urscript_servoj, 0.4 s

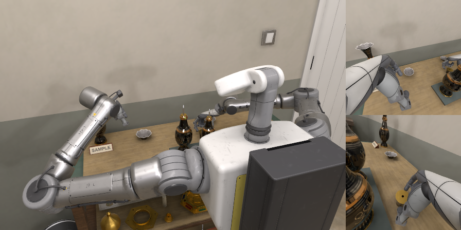R joints 69 56 -75 109 79 -39 35, 639 -80 825, -22 26 -94, 77 64 0, 33, tips 14 17 124, 16 84 126, 7 47 80, -11 44 71. L joints 21 74 8 133 85 -76 62, 531 318 1035, 0 -50 -87, -100 0 0, 30, tips 14 -19 122, 16 -83 124, 7 -47 80, -11 -44 71. Torso joints 607. Base. Camera -466 381 1593, 85 -23 -48, -27 -96 -3
servoj([1.2002, 0.9832, -1.3110, 1.9004, 1.3751, -0.6814, 0.6112]) # right
rq_move(175) # right
set_thumb([0.014, 0.017, 0.124]) # right
set_index([0.016, 0.084, 0.126]) # right
set_middle([0.007, 0.047, 0.080]) # right
set_ring([-0.011, 0.044, 0.071]) # right
servoj([0.3713, 1.2940, 0.1365, 2.3262, 1.4768, -1.3298, 1.0805]) # left
rq_move(182) # left
set_thumb([0.014, -0.019, 0.122]) # left
set_index([0.016, -0.083, 0.124]) # left
set_middle([0.007, -0.047, 0.080]) # left
set_ring([-0.011, -0.044, 0.071]) # left
set_torso([0.607])
set_base([0.000, 0.000, 0.0000])

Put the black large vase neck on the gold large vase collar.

servoj([1.1866, 0.9758, -1.3151, 1.9023, 1.3472, -0.6742, 0.6264]) # right
rq_move(193) # right
set_thumb([0.015, 0.022, 0.122]) # right
set_index([0.017, 0.079, 0.124]) # right
rq_move(181) # left
set_ring([-0.011, -0.043, 0.071]) # left
